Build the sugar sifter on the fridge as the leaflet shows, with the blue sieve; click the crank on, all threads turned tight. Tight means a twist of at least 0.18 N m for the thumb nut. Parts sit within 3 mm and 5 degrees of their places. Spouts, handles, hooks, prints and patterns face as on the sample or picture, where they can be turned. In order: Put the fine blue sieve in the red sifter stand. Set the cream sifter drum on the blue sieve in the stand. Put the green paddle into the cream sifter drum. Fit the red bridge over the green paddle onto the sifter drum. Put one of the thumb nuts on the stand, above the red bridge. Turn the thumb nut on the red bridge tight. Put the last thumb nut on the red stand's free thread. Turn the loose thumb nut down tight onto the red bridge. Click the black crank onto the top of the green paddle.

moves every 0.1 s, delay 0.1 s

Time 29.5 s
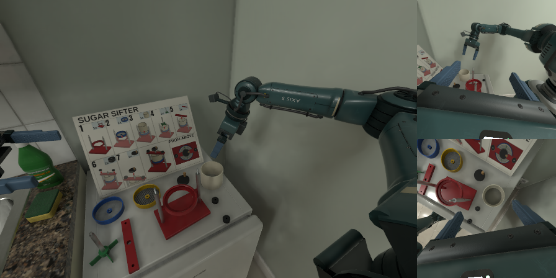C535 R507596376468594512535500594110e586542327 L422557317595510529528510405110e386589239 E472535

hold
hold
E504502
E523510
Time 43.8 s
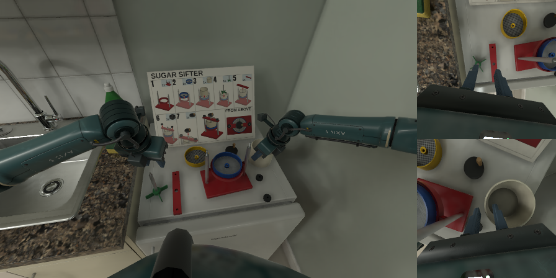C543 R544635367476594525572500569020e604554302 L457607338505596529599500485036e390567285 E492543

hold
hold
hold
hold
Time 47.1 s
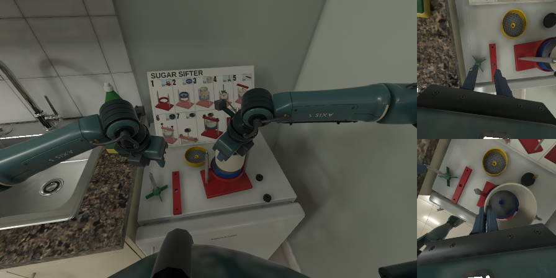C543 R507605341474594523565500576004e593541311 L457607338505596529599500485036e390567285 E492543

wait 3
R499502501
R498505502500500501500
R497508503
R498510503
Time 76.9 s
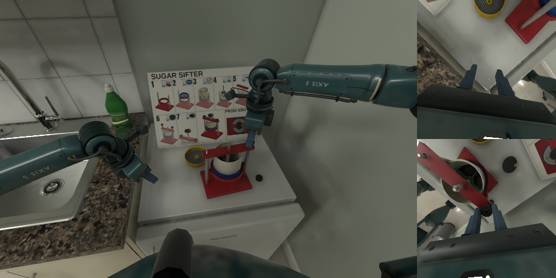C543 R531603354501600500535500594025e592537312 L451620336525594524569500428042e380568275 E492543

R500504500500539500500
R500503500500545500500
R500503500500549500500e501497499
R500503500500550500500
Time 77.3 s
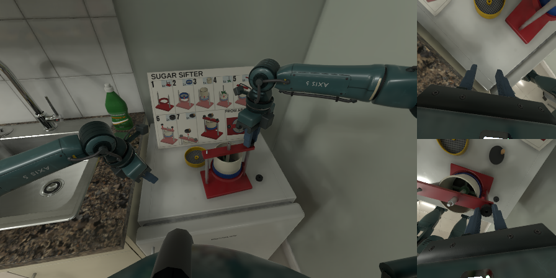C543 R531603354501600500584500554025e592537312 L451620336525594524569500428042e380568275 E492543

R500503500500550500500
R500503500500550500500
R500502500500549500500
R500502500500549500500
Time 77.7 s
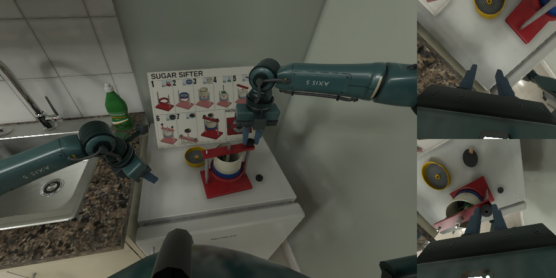C543 R531603354501600499598499483025e591536312 L451620336525594524569500428042e380568275 E492543

R499502500501550500500e499495500
R499502500501550500500
R499501500500549500500
R499501500500549500500
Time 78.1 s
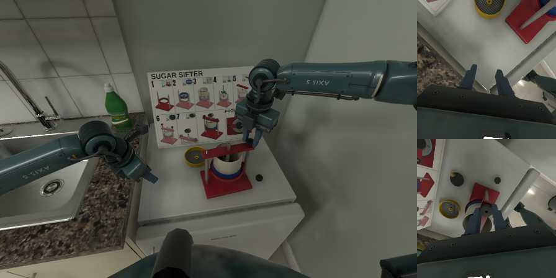C543 R531603354501600500568499427025e591535312 L451620336525594524569500428042e380568275 E492543

R499501500500550501500
R499501500500548501500
R499501501500541500500
R499501501500532500500
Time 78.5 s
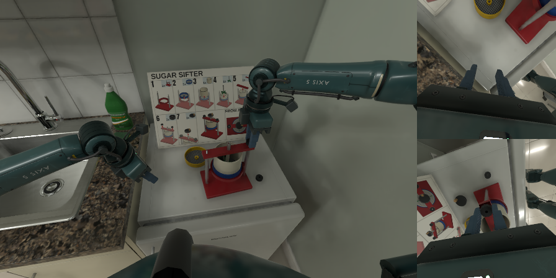C543 R531603354501600500494500400025e591535312 L451620336525594524569500428042e380568275 E492543

R499500501501518500500
R499500501500507500500
hold
hold
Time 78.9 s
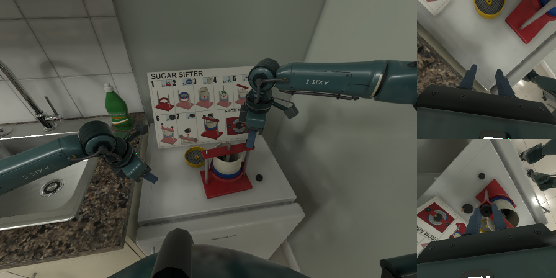C543 R531603354501600499472500404025e591535312 L451620336525594524569500428042e380568275 E492543

R499501501501494501510
R499501501501486501508
R500500500500471500500e500499500
R500499500500456499500
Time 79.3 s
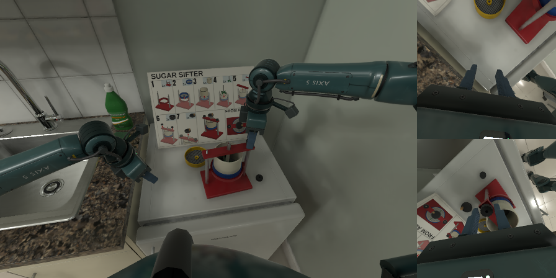C543 R530603354501600500481500402034e591535312 L451620336525594524569500428042e380568275 E492543

R500500500500450500500
R500501500499449500500
R501500500500449500500e500499500
R500500500500448500500
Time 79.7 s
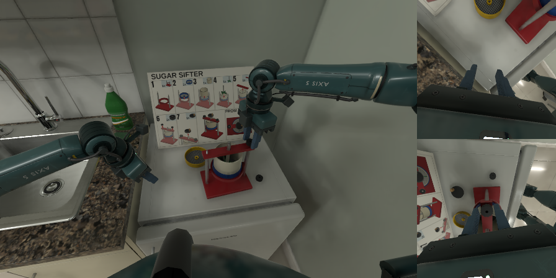C543 R531603354501600500558499418033e591536312 L451620336525594523569500428042e380568275 E492543

R500500500500449500500
R500501500500449500500
R500500500500448500500
R500500500500448500500
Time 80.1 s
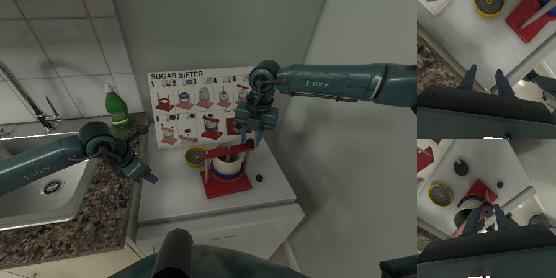C543 R531604354501600500598499483033e592537312 L451620336525594523569500428042e380568275 E492543

R500500500500449500500e498499501
R500500500500449500500
R500500500500449500500
R500501500500448500500
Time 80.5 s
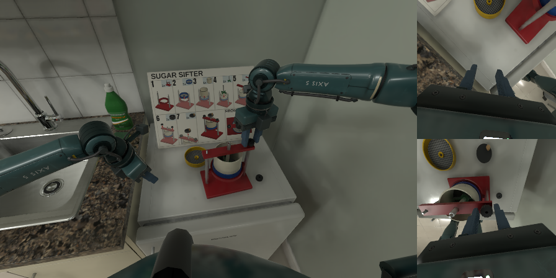C543 R531603354501600500582500557033e592537312 L451620336525594524569500428042e380568275 E492543

R500501500500448500500
R500500500500449500500e500499500
R500500500500449500500
R500500500500449500500
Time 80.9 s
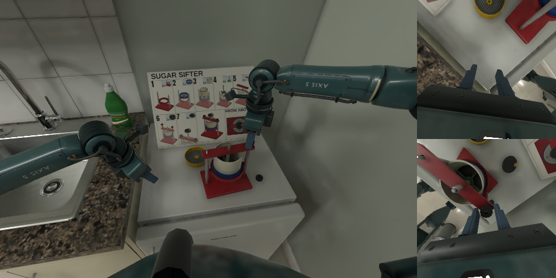C543 R531604354501600500518500598033e592538312 L451620336525594524569500428042e380568275 E492543

R500501500500449500500
R500500500500448499500
R500500500500448499500
R500500500500449500500e500499500
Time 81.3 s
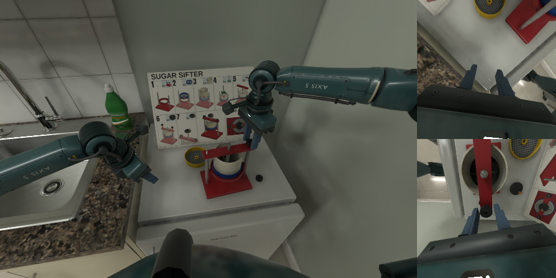C543 R531604354501600500444501583033e592539312 L451620336525594523569500428042e380568275 E492543

R500500500499449500500
R500500500500448500500
R500501500500448500500
R500500500500449500500
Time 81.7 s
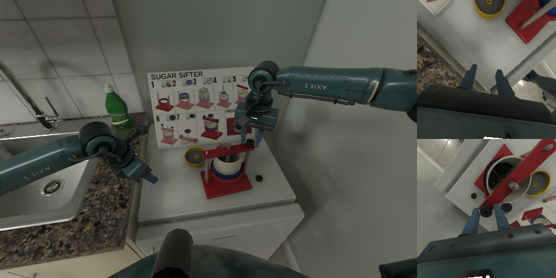C543 R531604354501600500402501519033e592539312 L451621336525594524569500428042e381568275 E492543

R500500500500449500500e498498501
R500501500500450500500
R500500500500457499500
R500500500500467499500
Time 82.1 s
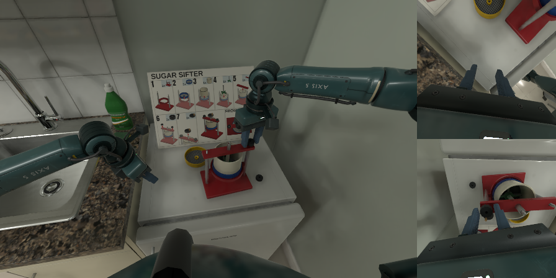C543 R531604354500600500415500447033e592539312 L451620336525594524569500428042e380568275 E492543

R500500500500482500500
hold
R500500500500499500500
hold
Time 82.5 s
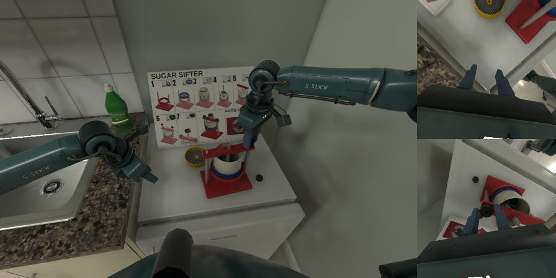C543 R531604354501600500430501429033e592539312 L451620336525594524569500428042e380568275 E492543

hold
R500500500500506500489
R500500500500514500500
R500500500500529500500
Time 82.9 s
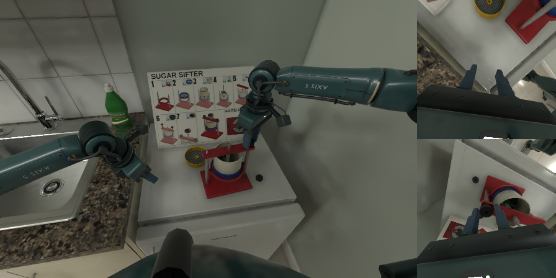C543 R531604354501600500426501433026e592539312 L451620336525594524569500428042e380568275 E492543

R500500500500544500500
R500500500500550500500e500498500
R500500500500551500496
R500500500500552500500
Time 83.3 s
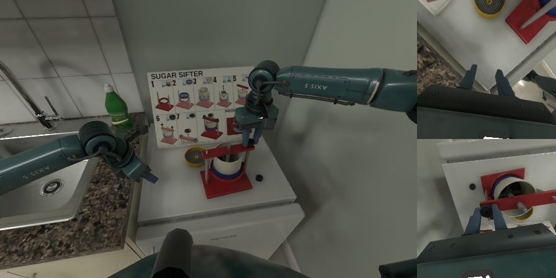C543 R531604354501600500400501492025e592539312 L451620336525594524569500428042e380568275 E492543

R500500500500552500500e501498499
R500500500501551500500
R499500500501551500500
R499500500500551501500
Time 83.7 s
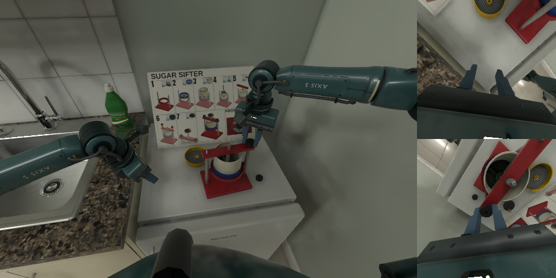C543 R531604354501600500418501557025e592538312 L451620336525594523569500428042e380568275 E492543

R499500500500551501500
R499500500501551500500e501496499
R499500500501552500500
R499500500501552500500
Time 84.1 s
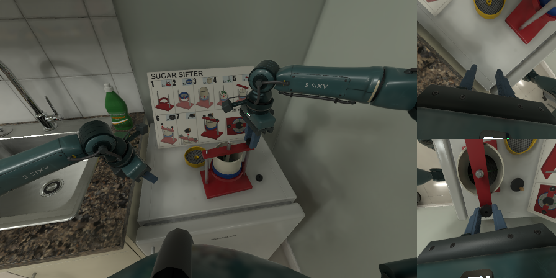C543 R531604354501600500490501600025e591537312 L451620336525594524569500428042e380568275 E492543

R499500501501551501500
R499500501501551501500
R499500501501552500500e498497501
R499500501500552500500
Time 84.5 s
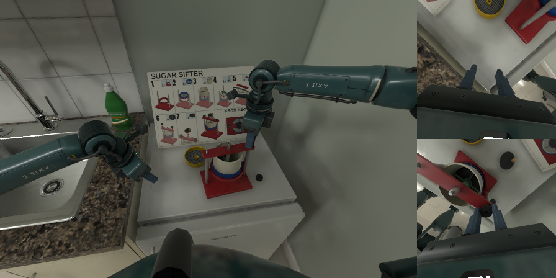C543 R531604354501600500563500577025e591537312 L451620336525594524569500428042e380568275 E492543

R499500501501551500500
R499500501501551500500
R499500501501551500500
R500500501501552500500e498497501
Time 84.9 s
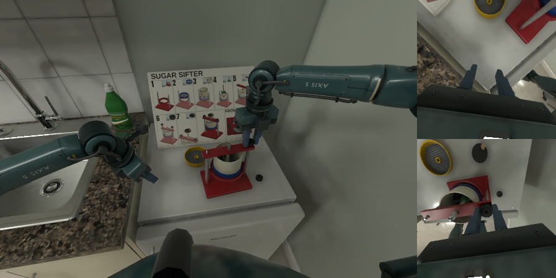C543 R531604354501600499598499520025e591537312 L451620336525594524569500428042e380568275 E492543

R500500501501552500500
R500501501500551500500
R500501501500551500500
R500501501501552500500
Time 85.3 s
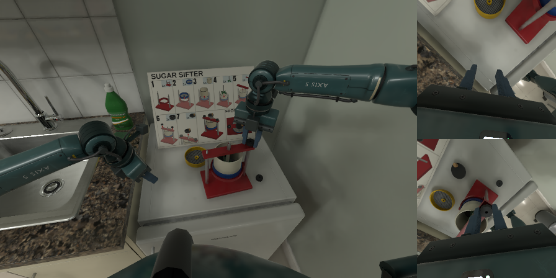C543 R531604354501600499578499437025e591536312 L451620336525594524569500428042e380568275 E492543

R500501501501552500500e501496499
R500501501501552500500
R500501501500550500500
R500501501500542500500
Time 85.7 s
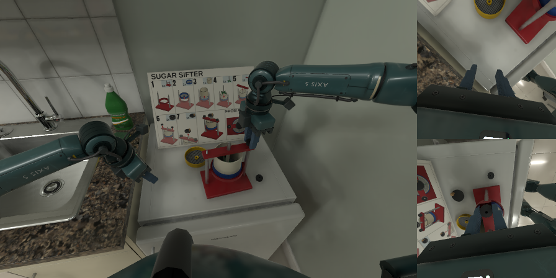C543 R531604354501600500511499401025e591536312 L451620336525594524569500428042e380568275 E492543

R500501501501533500500
R500501501500519500500
hold
hold
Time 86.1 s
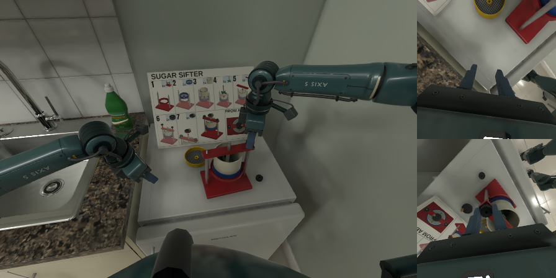C543 R531604354501600499471500404025e591536312 L451620336525594524569500428042e380568275 E492543

R500500500500494500510
R500500500500486500508
R500501500500470500500
R500500500500456500500e500500500
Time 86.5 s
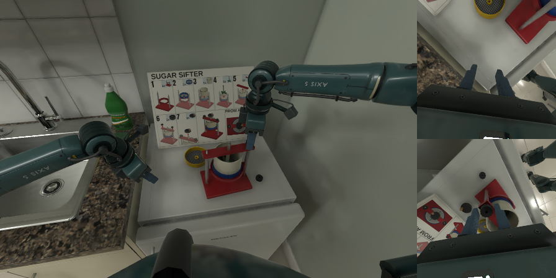C543 R530604354501600499486500401033e591536312 L451620336525594523569500428042e380568275 E492543

R500500500500450500500
R500500500500449500500
R501500500500448500500
R500499500500448500500e500500500
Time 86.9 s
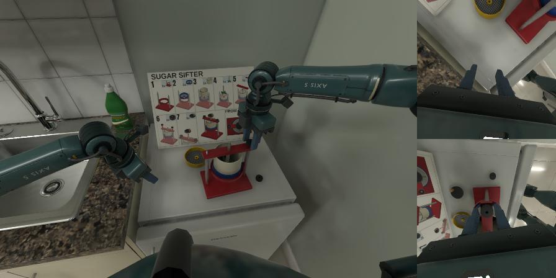C543 R531604354501600500549499413033e591537312 L451620336525594524569500428042e380568275 E492543

R500500500500449500500
R500500500500448500500
R500500500500449500500
R500500500500449500500e501498499
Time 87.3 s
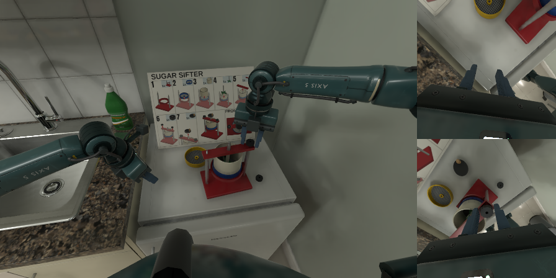C543 R531604354501600500599499483033e592538312 L451620336525594523569500428042e380568275 E492543

R500500500500448500500
R500499500500448500500
R500500500500449500500
R500500500500449500500
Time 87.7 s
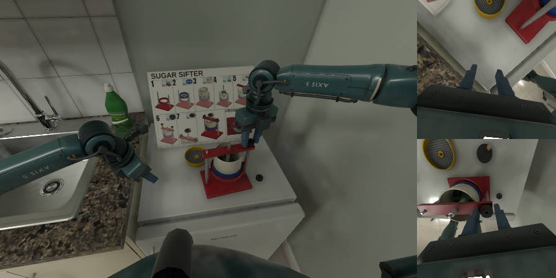C543 R531604354501600500582500557033e592537312 L451620336525594524569500428042e380568275 E492543

R500500500500449499500
R500500500500449499500e498497501
R500500500499449500500
R500500500499449500500
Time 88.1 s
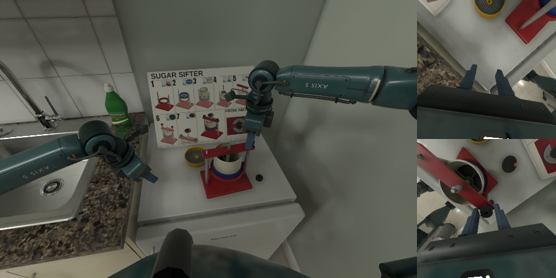C543 R531604354501600500528500596033e591537312 L451620336525594524569500428042e380568275 E492543

R500500500500448500500
R500500500500448500500
R500500500500448500500
R500500500500449500500
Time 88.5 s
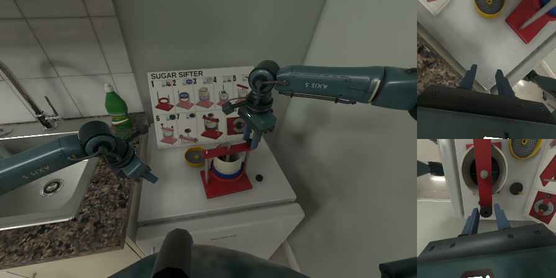C543 R531604354501600500452500588033e592538312 L451620336525594524569500428042e380568275 E492543

R500500500500449500500e500499500
R500500500500448500500
R500499500500448499500
R500500500500449499500
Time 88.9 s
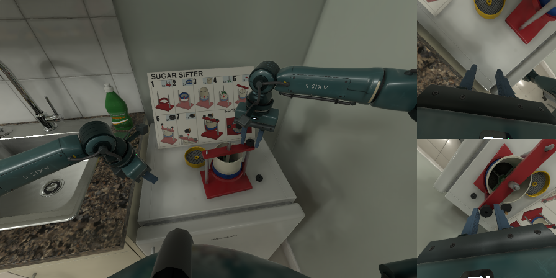C543 R530604354500600500404500528033e592539312 L451620336525594524569500428042e380568275 E492543

R500500500499449500500
R500500500499450500500e500499500
R500500500500457500500
R500500500500467500500
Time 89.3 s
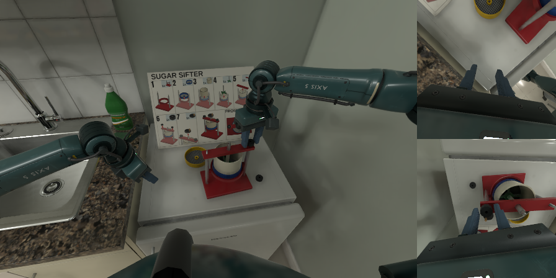C543 R531604354501600500416500446033e592539312 L451620336525594524569500428042e380568275 E492543

R500501500500482500500
hold
R500500500
hold
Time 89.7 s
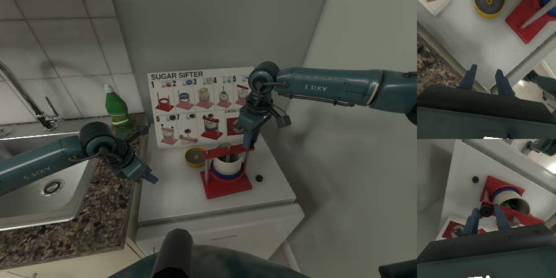C543 R531604354501600500430500428033e592540312 L451621336525594523569500428042e380568275 E492543

R500500500500501500488
R500500500500505500500
R500500500500513500500
R500500500500529500500
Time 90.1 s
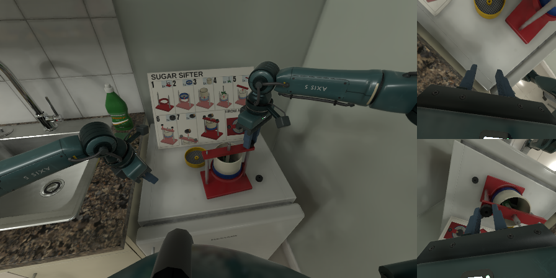C543 R531604354501600500424500435025e592540312 L451621336525594524569500428042e381568275 E492543

R500500500500544500500e498497501
R500500500500550500500
R500500500500551500500
R500500500500551500500
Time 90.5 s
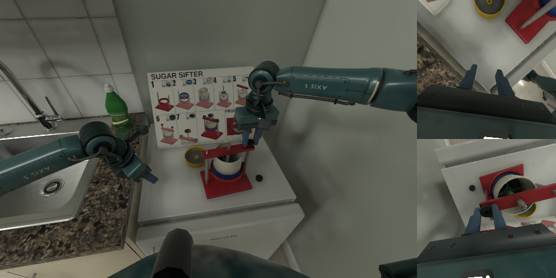C543 R531604354501600500400501501025e592539312 L451620336525594524569500428042e380568275 E492543

R500500500500551500500
R500500500500552500500e501497499
R499500500501552500500
R499500500501551500500
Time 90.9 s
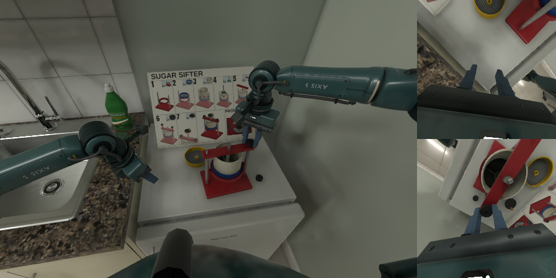C543 R531604354501600500430501571025e592538312 L451620336525594524569500428042e380568275 E492543

R499500500500551500500
R499500500500552501500
R499500500501551501500
R499500500501551500500e498496501
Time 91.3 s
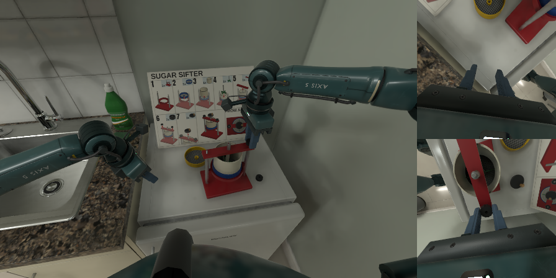C543 R531604354501600499500501600025e592538312 L451620336525594524569500428042e380568275 E492543

R499500501501552500500
R499500501501552500500
R499500501501551500500
R499500501501551500500
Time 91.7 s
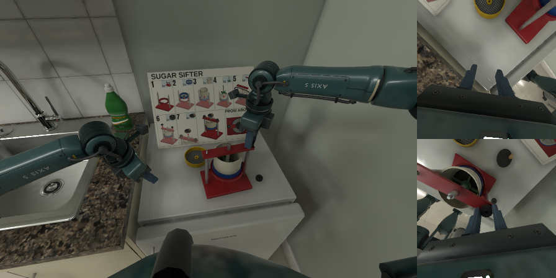C543 R531604354501600499570500571025e591538312 L451620336525594524569500428042e380568275 E492543

R499500501501552500500e501497499
R499500501501552500500
R499500501501551500500
R500500501501551500500
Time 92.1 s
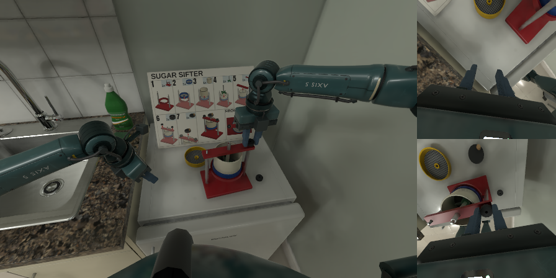C543 R531604354501600499600499501025e591537312 L451620336525594524569500428042e380568275 E492543

R500500501501551500500
R500500501501552500500e498496501
R500500501501552500500
R500500501500551500500
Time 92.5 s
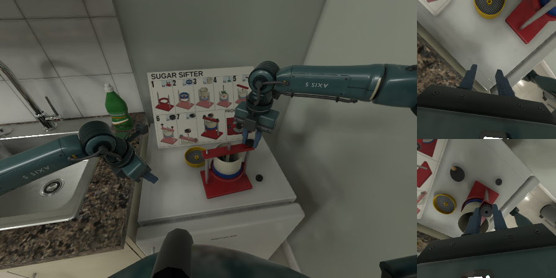C543 R531604354501600500572499430025e591536312 L451620336525594524569500428042e380568275 E492543

R500500501500551500500
R500500501501552500500
R500500501501550500500
R500500501500543500500e499496500
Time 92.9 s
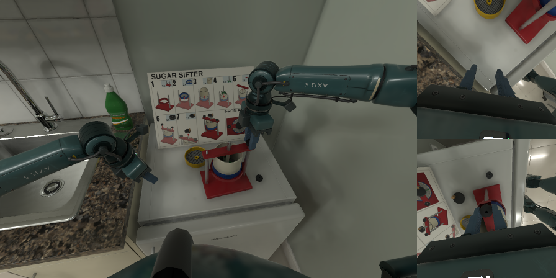C543 R531604354501600500503500400025e591536312 L451620336525594524569500428042e380568275 E492543

R500500501500533500500
R500500501501519500500
hold
hold
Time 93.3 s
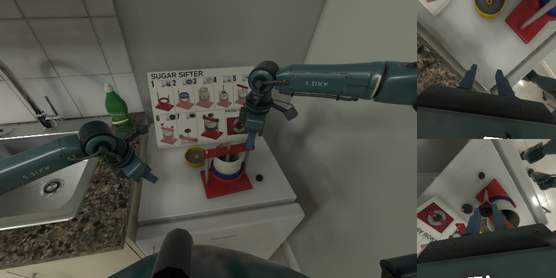C543 R530604354501600500471500404025e591535312 L451620336525594524569500428042e380568275 E492543

hold
R500500500500494500510
R500500500500486500508
R500500500500471500500
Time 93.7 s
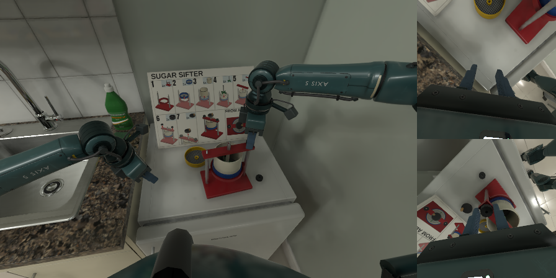C543 R531604354501600500481500402035e591535312 L451620336525594524569500428042e380568275 E492543

R500500500500456500500
R500500500500449500500
R501501500500449500500
R501500500500449500500e500499500
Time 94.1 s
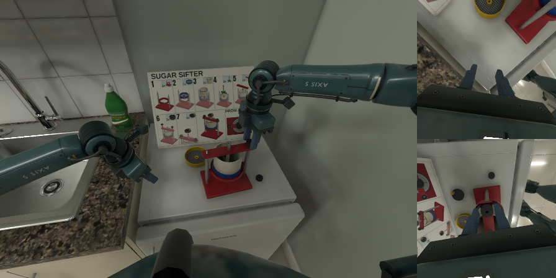C543 R531604354501600500550499413033e591537312 L451620336525594524569500428042e380568275 E492543

R500500500500449500500
R499500500500448500500
R500500500500448499500
R500500500500449500500
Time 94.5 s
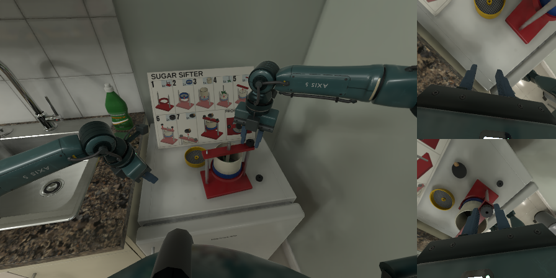C543 R531604354501600500597499474033e591537312 L451620336525594524569500428042e380568275 E492543

R500500500500449500500e500500500
R500500500500449500500
R500499500500449500500
R500500500500448500500
